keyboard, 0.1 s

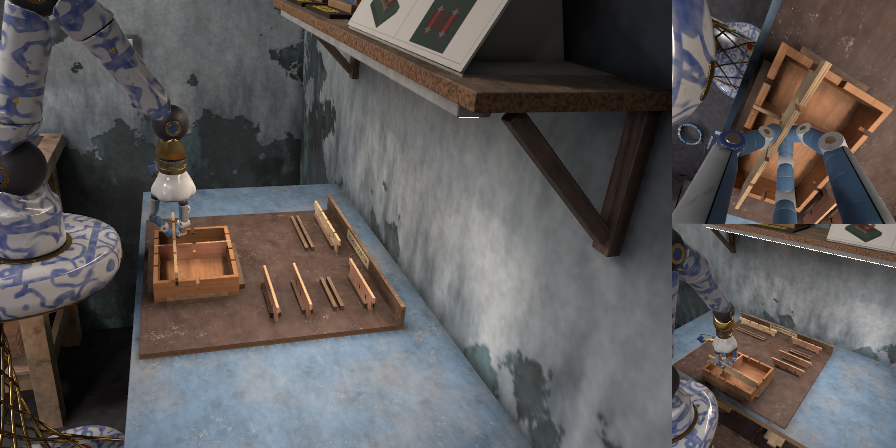R -325 575 1165, -3 100 5, 97 2 22, 0, tips 0 -12 146, 7 4 144, -3 4 145. Base. Camera 666, 2 42 91, 100 -6 0

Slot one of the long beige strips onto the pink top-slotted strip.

> f2 k1 z26
